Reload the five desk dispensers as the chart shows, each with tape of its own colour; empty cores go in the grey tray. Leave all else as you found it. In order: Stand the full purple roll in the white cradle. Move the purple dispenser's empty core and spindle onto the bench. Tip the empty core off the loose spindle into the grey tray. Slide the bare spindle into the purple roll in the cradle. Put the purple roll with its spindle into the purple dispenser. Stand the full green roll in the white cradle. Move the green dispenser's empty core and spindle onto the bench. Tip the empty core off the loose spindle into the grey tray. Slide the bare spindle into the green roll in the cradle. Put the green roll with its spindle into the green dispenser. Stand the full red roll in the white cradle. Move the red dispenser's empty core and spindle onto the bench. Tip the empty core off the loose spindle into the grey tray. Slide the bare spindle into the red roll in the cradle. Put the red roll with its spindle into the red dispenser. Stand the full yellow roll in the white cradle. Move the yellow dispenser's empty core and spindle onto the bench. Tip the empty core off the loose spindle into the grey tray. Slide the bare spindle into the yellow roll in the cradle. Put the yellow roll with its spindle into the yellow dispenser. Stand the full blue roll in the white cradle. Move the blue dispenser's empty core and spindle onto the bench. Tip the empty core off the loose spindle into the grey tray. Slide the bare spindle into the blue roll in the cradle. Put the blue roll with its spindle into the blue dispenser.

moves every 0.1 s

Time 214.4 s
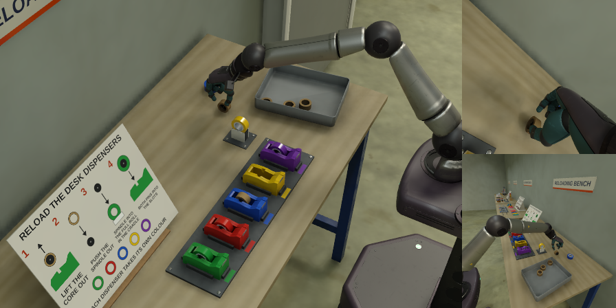C546 R490846646502600503413500550017t515524624i515569625m506543574r490540566l479540560e598769619

R520500529479500511500e533506550
R514508522480500511500
R508514512482500511500
R503516504485500509500
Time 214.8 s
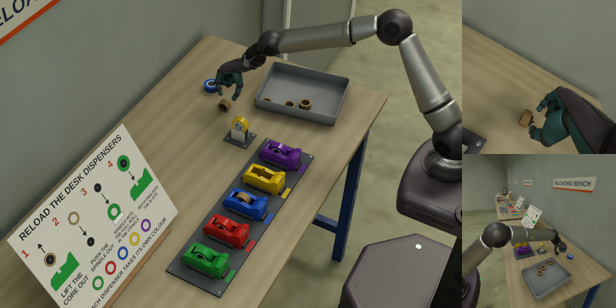C546 R494848653488597480413500550019t515523624i515570625m507543574r490540566l479539560e609771634

R502515501489500506500
R501513500
R501512500
R501508500
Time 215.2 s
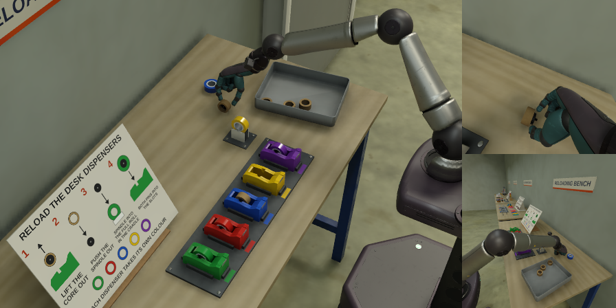C546 R494853653483594471413500550019t515523624i515570625m507543574r490540566l479539560e610775640

hold
hold
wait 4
Rt500502500i500499500r500500499l500500499
R500499499500501501500t500505499i500496499m500500497r500500497l500500498
